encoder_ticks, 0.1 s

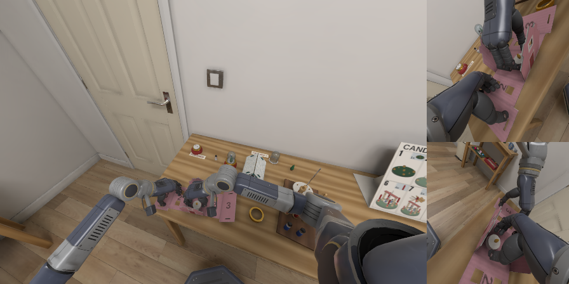R joints 40 47 -92 102 53 -60 -10, 397 11 829, 0 0 -100, 36 93 0, 44, tips 15 17 124, 24 76 125, 6 77 125, -10 41 65, -22 40 58. L joints 63 41 -88 100 57 -65 -26, 446 122 816, 0 0 -100, -56 83 0, 58, tips 14 -10 124, 21 -84 125, 4 -84 125, -12 -87 122, -27 -88 110. Torso joints 571. Base. Camera 113 -14 1439, 73 -12 -67, -17 -99 0
2498,2582,1002,3208,2652,1363,1938,44,15,17,124,24,76,125,6,77,125,-10,41,65,-22,40,58,2761,2513,1046,3180,2697,1313,1748,58,14,-10,124,21,-84,125,4,-84,125,-12,-87,122,-27,-88,110,571,0,0,2048

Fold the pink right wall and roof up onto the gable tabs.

2480,2610,1039,3230,2676,1327,1958,44,15,17,124,24,77,125,6,77,125,-10,41,66,-22,40,59,2759,2508,1037,3166,2690,1316,1742,61,15,-10,125,21,-85,126,4,-85,125,-12,-86,122,-27,-88,109,570,0,0,2048
